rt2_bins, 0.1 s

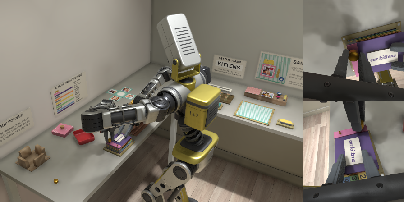R 307 170 58, -7 82 -57, 100 9 0, 34. L 324 258 69, 0 0 -100, -38 -93 0, 21. Base. Camera -529 1112 1007, 49 -71 -50, -81 -58 3

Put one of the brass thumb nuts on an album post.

0 128 128 128 128 128 128 186 128 128 126 128 128 128 211 128 128 128
